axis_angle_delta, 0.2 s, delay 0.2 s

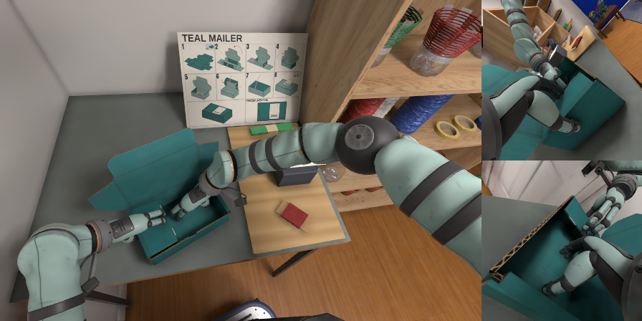R 488 25 15, 10 2 -99, -6 100 1, 66, tips 12 0 105, 18 79 106, 3 79 105. L 467 139 62, 18 -25 -95, -13 95 -27, 61, tips 13 -2 105, 18 -76 105, 3 -75 105. Base. Camera 230 78 654, 47 -32 -82, -43 -90 11

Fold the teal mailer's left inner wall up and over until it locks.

right position: -0.1 0.0 -1.2; rotation: 0.36 0.44 -0.82 0.5; gripper: 6.3; thumb: 1.0 0.3 0.1; index: -0.1 0.0 -0.1; middle: 0.0 0.0 0.0
left position: 0.1 0.0 -0.3; rotation: 0.62 0.08 0.78 0.6; gripper: 3.9; thumb: 0.0 -1.7 0.0; index: -0.1 1.2 0.0; middle: 0.0 0.6 0.0
base: 0.0 0.0 0.0
